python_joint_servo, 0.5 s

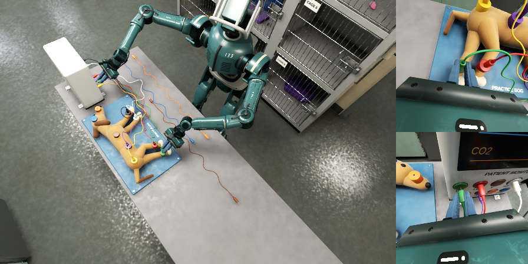R joints 109 60 -125 83 -123 46 -135, 632 -477 143, 66 -32 -68, -15 -94 30, 13. L joints 85 27 -99 78 -130 47 59, 676 103 84, 70 -15 -70, -20 -98 0, 13. Torso joints 404. Base. Camera 975 510 1266, -38 -26 -89, -66 75 7
right.servo_j([1.910, 1.039, -2.182, 1.455, -2.155, 0.802, -2.350])
right.gripper.move(0.013)
left.servo_j([1.486, 0.466, -1.727, 1.358, -2.274, 0.826, 1.021])
left.gripper.move(0.013)
torso.move(0.404)
base.move(0.000, 0.000, 0.000)

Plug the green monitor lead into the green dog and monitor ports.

right.servo_j([1.876, 0.981, -2.171, 1.355, -2.109, 0.767, -2.389])
right.gripper.move(0.000)
left.servo_j([1.444, 0.445, -1.735, 1.313, -2.297, 0.796, 1.025])
left.gripper.move(0.000)
